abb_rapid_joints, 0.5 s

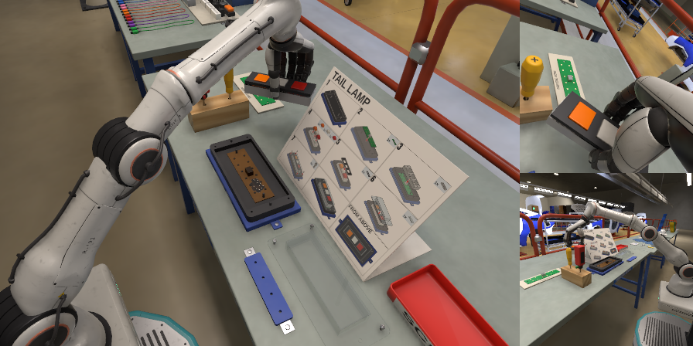R joints -13 44 31 -10 84 -48, 800 250 1014, -1 -1 -100, 80 59 -1, 53, tips 22 28 177, 29 102 178, 6 102 178, -18 101 173, -39 99 155. Torso joints 322. Base. Camera 269 -429 1533, 39 58 -72, 83 -56 0
MoveAbsJ [-13.4,44.3,31.4,-9.8,83.7,-47.9], vmax, fine, tool0;
g_MoveTo 52.6;
Set_thumb [21.9,28.1,176.6];
Set_index [29.4,102.2,178.3];
Set_middle [5.7,101.8,177.9];
Set_ring [-17.8,100.9,172.7];
Set_little [-39.4,98.9,155.4];
Set_torso [322.0];
Set_base [0.0,0.0,0.0];

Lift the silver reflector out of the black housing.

MoveAbsJ [-12.8,42.0,50.5,1.2,64.3,-49.2], vmax, fine, tool0;
g_MoveTo 38.1;
Set_thumb [21.0,49.2,172.6];
Set_index [29.0,90.5,176.2];
Set_middle [5.8,95.5,176.1];
Set_ring [-18.5,98.8,172.6];
Set_little [-39.3,99.4,155.4];
Set_base [-0.1,0.1,0.0];
